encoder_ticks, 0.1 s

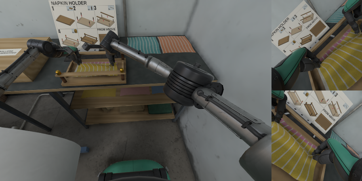R joints 78 -8 -68 42 30 -62 48, 679 92 52, 4 0 -100, 100 9 4, 0, tips 15 40 125, 24 47 125, 7 50 126, -10 43 56, -22 42 51. L joints 60 42 -45 70 57 -50 3, 693 294 52, 14 -4 -99, -96 23 -14, 0, tips 14 -44 125, 25 -49 125, 9 -53 126, -10 -43 56, -22 -42 51. Torso joints 226. Base. Head -4 44. Camera 144 -6 468, 61 -5 -79, -7 -100 1
2938,1956,1272,2531,2394,1340,2599,0,15,40,125,24,47,125,7,50,126,-10,43,56,-22,42,51,2734,2531,1533,2845,2702,1482,2077,0,14,-44,125,25,-49,125,9,-53,126,-10,-43,56,-22,-42,51,226,0,0,2048,2003,2549

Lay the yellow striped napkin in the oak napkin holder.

2952,1958,1245,2525,2421,1346,2606,0,15,39,123,24,57,126,6,57,124,-9,39,61,-21,39,55,2735,2531,1534,2846,2702,1480,2077,0,15,-41,123,24,-57,125,7,-57,124,-10,-42,61,-21,-40,56,225,0,0,2048,2003,2549
